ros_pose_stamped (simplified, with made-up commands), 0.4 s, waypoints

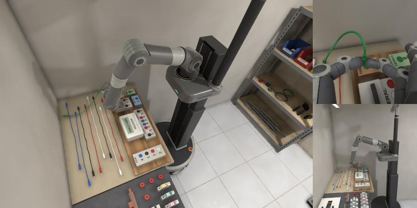R 487 -252 991, -21 -84 -49, -97 25 -1, 4, tips 0 -16 158, 30 95 177, 0 12 160, -30 95 176. Base. Camera 661 668 1952, -34 -55 -76, -90 42 11
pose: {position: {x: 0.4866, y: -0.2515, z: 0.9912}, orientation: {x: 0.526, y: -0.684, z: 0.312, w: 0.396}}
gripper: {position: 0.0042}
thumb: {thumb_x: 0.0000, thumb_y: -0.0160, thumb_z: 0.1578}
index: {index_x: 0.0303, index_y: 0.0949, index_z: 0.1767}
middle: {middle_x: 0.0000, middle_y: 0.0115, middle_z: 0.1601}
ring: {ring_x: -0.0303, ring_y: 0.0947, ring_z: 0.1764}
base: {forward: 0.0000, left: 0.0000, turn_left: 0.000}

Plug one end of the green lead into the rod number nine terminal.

pose: {position: {x: 0.4735, y: -0.2716, z: 0.9533}, orientation: {x: 0.501, y: -0.674, z: 0.294, w: 0.457}}
gripper: {position: 0.0000}
thumb: {thumb_x: 0.0000, thumb_y: 0.0007, thumb_z: 0.1467}
index: {index_x: 0.0303, index_y: 0.0948, index_z: 0.1767}
middle: {middle_x: 0.0000, middle_y: -0.0146, middle_z: 0.1419}
ring: {ring_x: -0.0303, ring_y: 0.0940, ring_z: 0.1769}
